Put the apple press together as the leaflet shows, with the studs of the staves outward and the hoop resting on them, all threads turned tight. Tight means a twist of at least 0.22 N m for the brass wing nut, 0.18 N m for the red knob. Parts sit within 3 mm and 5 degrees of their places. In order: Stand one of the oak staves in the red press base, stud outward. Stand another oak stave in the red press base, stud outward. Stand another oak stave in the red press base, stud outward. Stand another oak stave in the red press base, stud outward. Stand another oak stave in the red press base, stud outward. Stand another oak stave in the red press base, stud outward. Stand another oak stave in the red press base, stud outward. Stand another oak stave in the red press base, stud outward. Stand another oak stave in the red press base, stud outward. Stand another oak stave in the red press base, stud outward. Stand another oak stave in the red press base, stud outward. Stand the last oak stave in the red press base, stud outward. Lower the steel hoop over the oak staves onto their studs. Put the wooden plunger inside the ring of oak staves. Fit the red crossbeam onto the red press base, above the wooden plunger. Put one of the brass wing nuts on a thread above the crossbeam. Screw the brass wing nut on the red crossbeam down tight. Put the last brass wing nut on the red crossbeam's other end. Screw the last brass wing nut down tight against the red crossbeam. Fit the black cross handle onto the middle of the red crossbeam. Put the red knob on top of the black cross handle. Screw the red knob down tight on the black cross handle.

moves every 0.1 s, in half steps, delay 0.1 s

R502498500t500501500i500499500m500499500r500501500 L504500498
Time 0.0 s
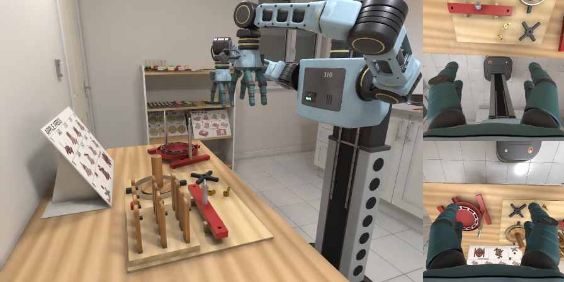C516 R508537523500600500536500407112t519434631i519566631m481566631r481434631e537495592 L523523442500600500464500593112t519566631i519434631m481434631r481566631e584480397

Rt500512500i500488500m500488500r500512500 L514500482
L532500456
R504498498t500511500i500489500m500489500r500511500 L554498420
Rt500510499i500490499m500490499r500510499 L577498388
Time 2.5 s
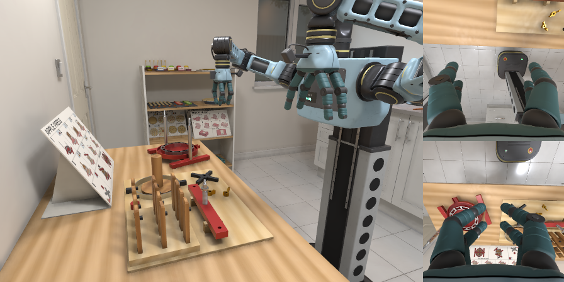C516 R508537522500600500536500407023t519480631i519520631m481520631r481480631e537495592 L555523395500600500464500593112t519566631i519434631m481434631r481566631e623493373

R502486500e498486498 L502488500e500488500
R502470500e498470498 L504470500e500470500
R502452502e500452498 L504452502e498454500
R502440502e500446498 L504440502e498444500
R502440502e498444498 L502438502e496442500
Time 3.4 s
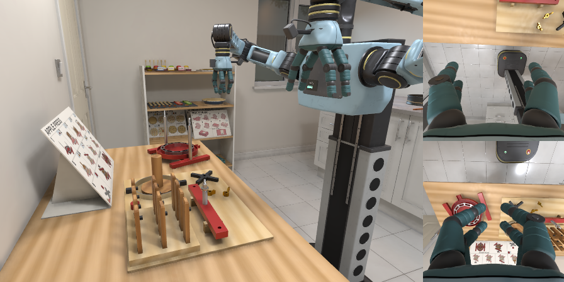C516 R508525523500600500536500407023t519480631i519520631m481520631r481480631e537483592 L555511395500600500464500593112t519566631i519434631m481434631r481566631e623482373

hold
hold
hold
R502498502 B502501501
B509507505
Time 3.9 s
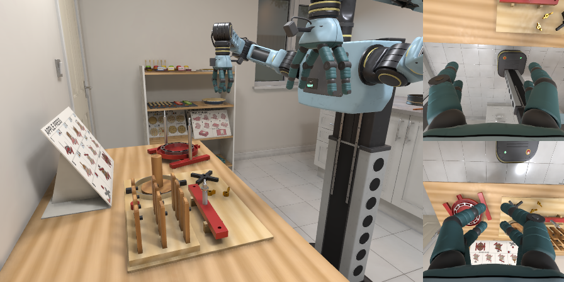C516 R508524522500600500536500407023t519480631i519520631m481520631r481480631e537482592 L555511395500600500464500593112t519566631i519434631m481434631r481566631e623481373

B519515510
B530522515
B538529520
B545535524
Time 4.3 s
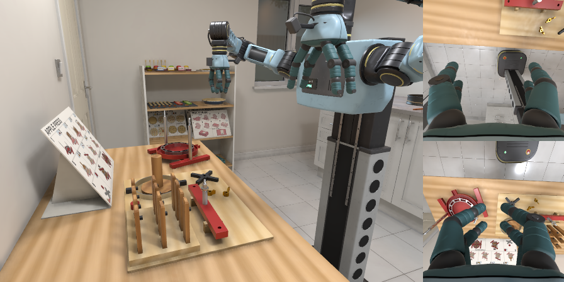C516 R503524513500600500538500408023t519480631i519520631m481520631r481480631e529482582 L553510387500600499462501592112t519566631i519434631m481434631r481566631e622481365

B549538526
B550539527
B549538526
B546536524
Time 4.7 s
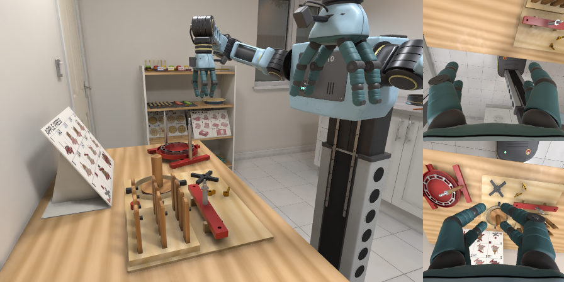C516 R489524481501600500545500411023t519480631i519520631m481520631r481480631e511482553 L548511359500600500455500589112t519566631i519434631m481434631r481566631e619481343

B541531521
B533525518
B524518513
B513510507
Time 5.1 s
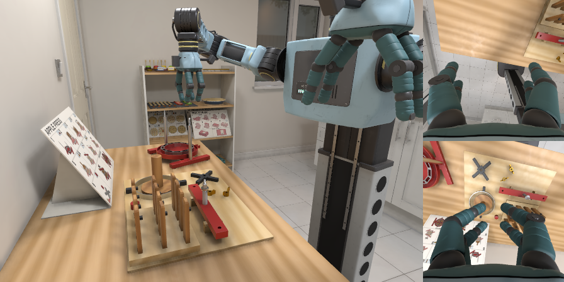C516 R479524452500600501551500414023t519480631i519520631m481520631r481480631e496482527 L546511334500600500449500586112t519566631i519434631m481434631r481566631e618481324

hold
hold
hold
hold
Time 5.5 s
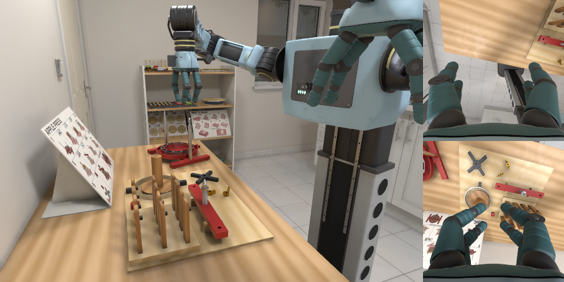C516 R478524448500600500552500414023t519480631i519520631m481520631r481480631e494482522 L547510331500600500448500586112t519566631i519434631m481434631r481566631e618481321

hold
hold
hold
hold
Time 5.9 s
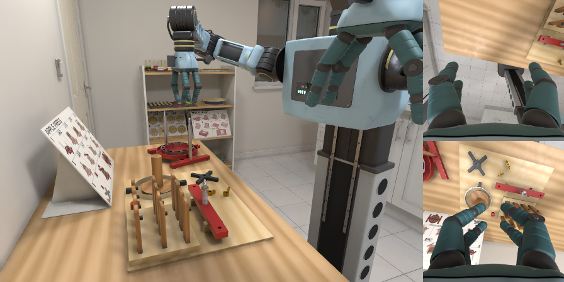C516 R478524448500600500552500414023t519480631i519520631m481520631r481480631e494482522 L546511331500600500448500586112t519566631i519434631m481434631r481566631e618481321

E498499
E482495
E456488
E432481
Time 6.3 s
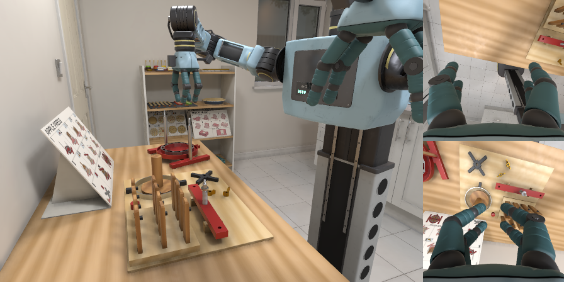C516 R478524448500600500552500414023t519480631i519520631m481520631r481480631e494482522 L546511331500600500448500586112t519566631i519434631m481434631r481566631e618481321

E426479
E443484
hold
hold
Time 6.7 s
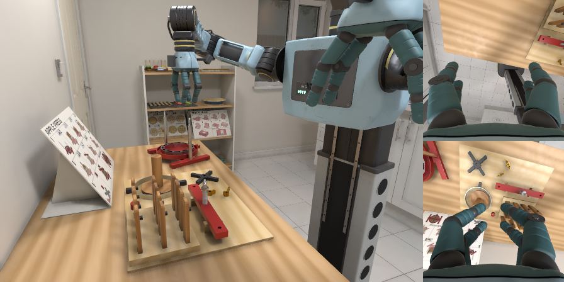C516 R478524448500600500552500414023t519480631i519520631m481520631r481480631e494482522 L546511331500600500448500586112t519566631i519434631m481434631r481566631e618481321

hold
hold
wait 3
R500502500
R495506493497504505500
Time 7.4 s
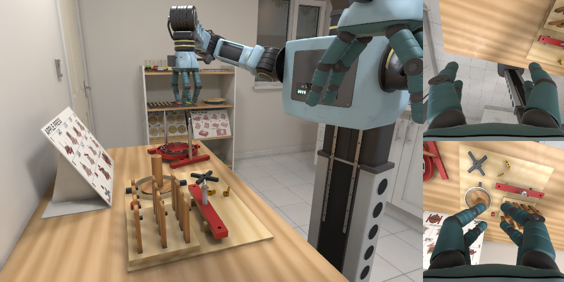C516 R478524448500600500552500414023t519480631i519520631m481520631r481480631e494482522 L546511331500600500448500586112t519566631i519434631m481434631r481566631e618481321

R485514480491508509500
R472524466484514517500
R458534450477520522500
R445542434470524529500
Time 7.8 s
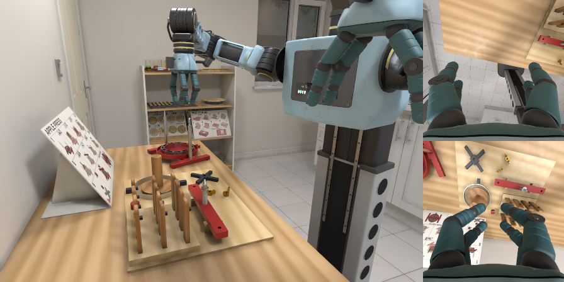C516 R476526445497600497549499413023t519480631i519520631m481520631r481480631e493483521 L546511331500600500448500586112t519566631i519434631m481434631r481566631e618481321

R436546417461526533500e490510487
R434546401449524536500e487516482
R437544386439520538500e487518484
R449540372429512538500e485526484
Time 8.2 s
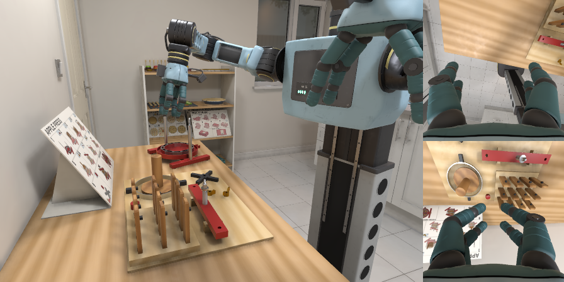C516 R466533433480596481537490408024t519480631i519520631m481520631r481480631e492484519 L546511331500600500448500586112t519566631i519434631m481434631r481566631e618481321

R474534360420500531500e485528482
R509526353412486522500e485532482
R556522353409468510500e487532482
R599506359407454499500e486534478
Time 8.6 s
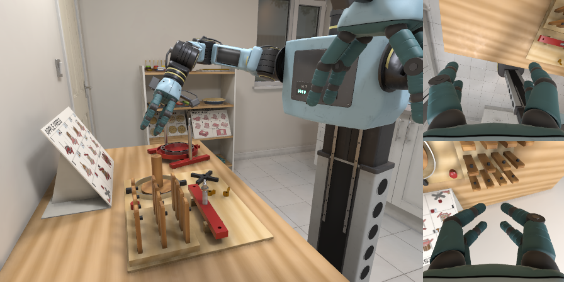C516 R459539411463577448537461416024t519480631i519520631m481520631r481480631e489488515 L546511331500600500448500586112t519566631i519434631m481434631r481566631e618480321

R613470373409446486500e487528480
R611432395417442477500e488514478
R607418420434438468500e490498473
R610434450460432462500e491490471
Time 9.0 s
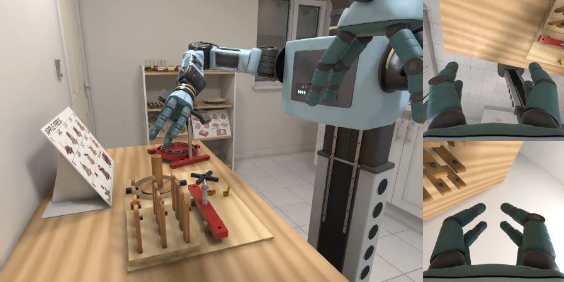C516 R473535389481543412551427454024t519480631i519520631m481520631r481480631e487492511 L546511331500600500448500586112t519566631i519434631m481434631r481566631e618481321

R615470482492426461500e491490469
R615510512522420474500e492488465
R612540541541410506500e491502469
R595552566545400543500e490510465
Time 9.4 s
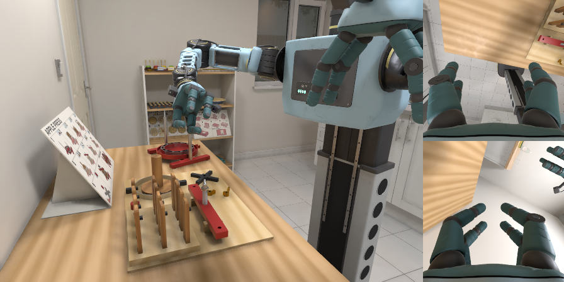C516 R491527382523529407546413484024t519480631i519520631m481520631r481480631e486490507 L546511331500600500448500586112t519566631i519434631m481434631r481566631e618480321

R562558583542392574500e489522469
R517562596537394593500e489532471
R467560600538402599500e490538475
R425552599540418597500e492534477
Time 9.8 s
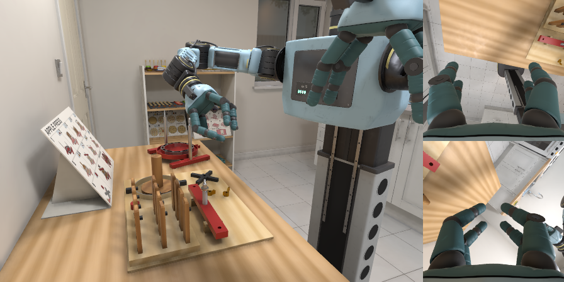C516 R504536394553559439575434501024t519480631i519520631m481520631r481480631e484492503 L546511331500600500448500586112t519566631i519434631m481434631r481566631e618481321

R396538596543436590500e493536479
R383522591543452580500e495532483
R382508586542466570500e496528485
R391498578540478560500e498524486 Le496502501
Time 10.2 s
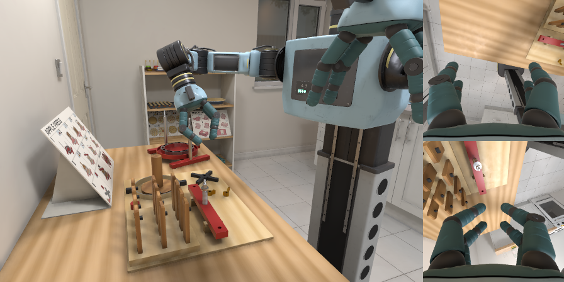C516 R491544409533590472593474526024t519480631i519520631m481520631r481480631e483498501 L546511331500600500448500586112t519566631i519434631m481434631r481566631e618480321

R406488570536488549500e498520488 Le496498501
R424486559530494538500e498514488
R444486545525498528500e498512490 Le496502499
R464490530e499508492
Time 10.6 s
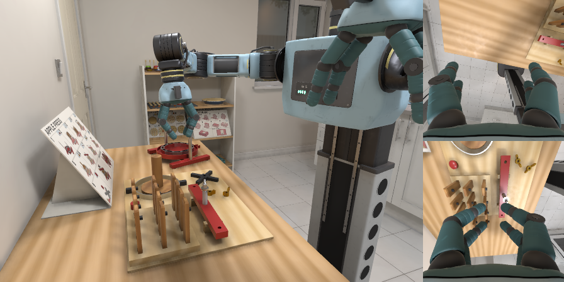C516 R474544421508599493595495532024t519480631i519520631m481520631r481480631e483501500 L546511331500600500448500586112t519566631i519434631m481434631r481566631e618481321

R482494517510500511500e499504492
Re499502494
hold
hold
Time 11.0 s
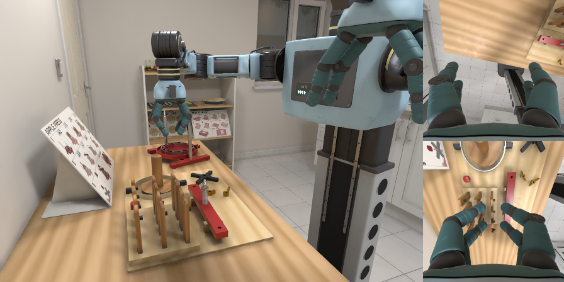C516 R470543425501600500595499532024t519480631i519520631m481520631r481480631e483502499 L546511331500600500448500586112t519566631i519434631m481434631r481566631e618481321

R500502502
R500526502
R500558502
R500594502500498500500
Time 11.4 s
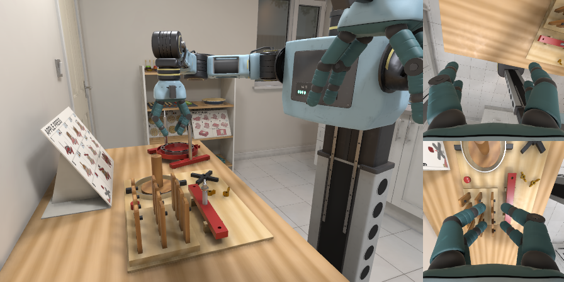C516 R469544425500600500595500532024t519480631i519520631m481520631r481480631e483503499 L546511331500600500448500586112t519566631i519434631m481434631r481566631e618481321

R502612502
R503588504
R503552504
R503520504498500502500
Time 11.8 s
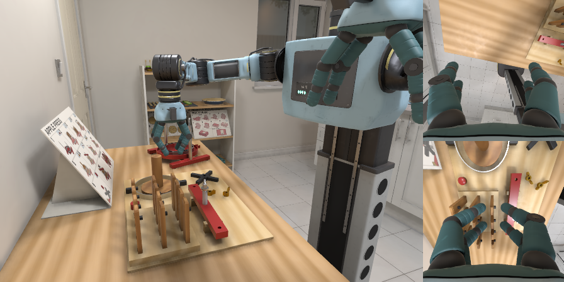C516 R469559425501600501594499533024t519480631i519520631m481520631r481480631e484508500 L546511331500600500448500586112t519566631i519434631m481434631r481566631e618481321

R502506502
hold
hold
hold
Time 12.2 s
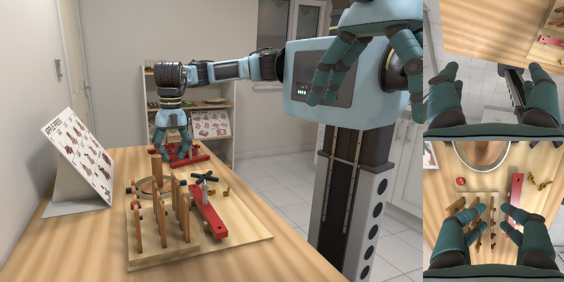C516 R469561425500600500594500533024t519480631i519520631m481520631r481480631e484509500 L546511331500600500448500586112t519566631i519434631m481434631r481566631e618481321

hold
R497526496
R495550493
R495568493
R497566496
R500556500
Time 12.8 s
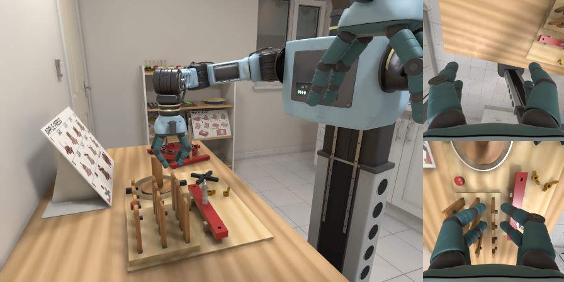C516 R469567424500600500594500533024t519480631i519520631m481520631r481480631e484512499 L546511331500600500448500586112t519566631i519434631m481434631r481566631e618481321

R502542502t500505500i500495500m500495500r500505500
R502524502
R502512502t500505500i500495500m500495500r500505500
Rt500505500i500495500m500495500r500505500
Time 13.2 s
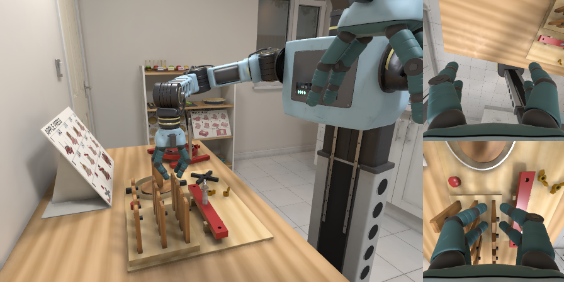C516 R468575424500600500594500533018t519483631i519517631m481517631r481483631e484514498 L546511331500600500448500586112t519566631i519434631m481434631r481566631e618481321

Rt500505500i500495500m500495500r500505500
Rt500505500i500495500m500495500r500505500
Rt500505500i500495500m500495500r500505500
Rt500505500i500495500m500499500r500501500
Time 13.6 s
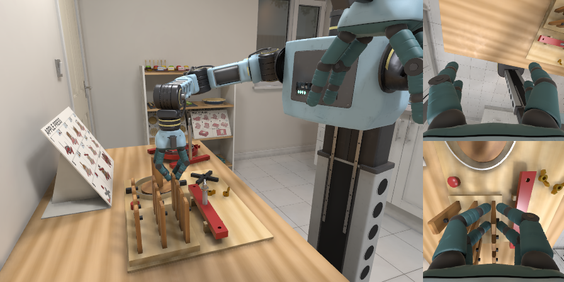C516 R469575424500600500594500533007t519489631i519512631m481512631r481488631e484515498 L546511331500600500448500586112t519566631i519434631m481434631r481566631e618481321

Rt500505500i500495500
Rt500501499i500497499m500495498r500505498
Rt500506497i500490495m500486494r500514494
Rt500512493i500480488m500476488r500524488
Rt500513493i500479488m500475487r500525487
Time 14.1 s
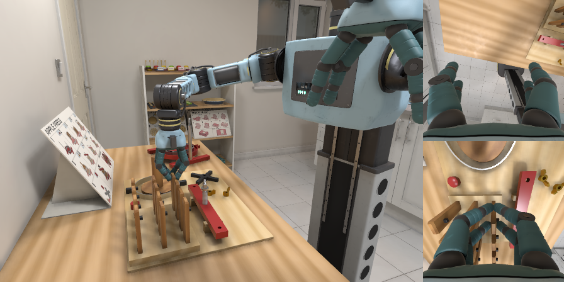C516 R468575424500600500594500533000t519494630i519506630m481511631r481489631e484515498 L546511331500600500448500586112t519566631i519434631m481434631r481566631e618481321

R500494502t500506497i500490495m500485494r500515494
R500486502t500499500i500499499m500494498r500506498
R503460504500502500500i500500499
R504436515500510500500t500499500
R513424555500532500500
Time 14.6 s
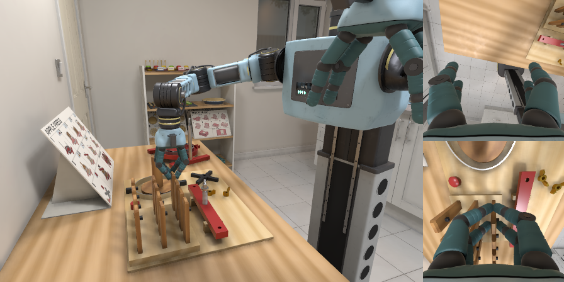C516 R468574424500600500595500533000t519493630i519507630m481511632r481489632e484514499 L546511331500600500448500586112t519566631i519434631m481434631r481566631e618481321

R520428600500558500500t500503498i500494497m500489495r500511495
R522440638500582500500t500511494i500484491m500479489r500521489
R518450661500598498500t500516491i500476485m500470482r500530482
R509458671500612498500t500510496i500485492m500478489r500522489
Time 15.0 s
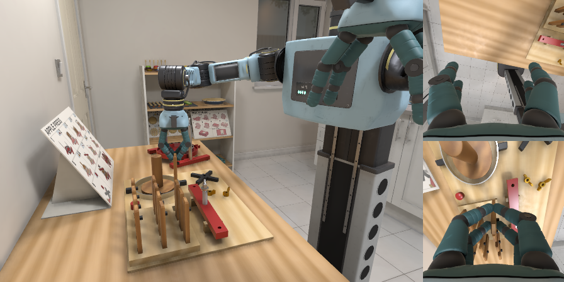C516 R471562435499600499600501509000t519494629i519506629m481510631r481490631e487510511 L546511331500600500448500586112t519566631i519434631m481434631r481566631e618481321

R503464672502622498500t500502499i500495498m500488495r500512495
R494470669502628498500t500498501i500501501m500494498r500506498
R488472666502630498500
R481476663502632498500t500499500i500501500 L502500500
